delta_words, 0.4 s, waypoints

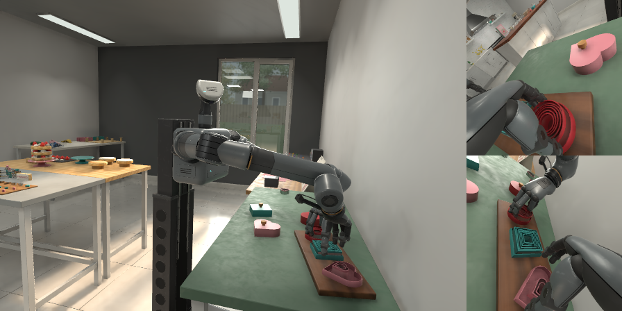R 327 376 812, -1 100 -1, 70 1 71, 85, tips 17 -4 123, 28 97 125, 6 97 124, -13 40 67. L 364 423 1068, 1 100 0, 80 0 60, 77, tips 17 -2 125, 28 -96 126, 6 -96 125, -14 -43 56. Base. Camera 481, 1 13 99, 100 -5 0

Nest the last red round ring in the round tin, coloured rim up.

R right 0t500500500i500500500m500500500r500499499 L down 3 tipaway 0 close 15t500487500i500503500m500509500r500500500 B500500500
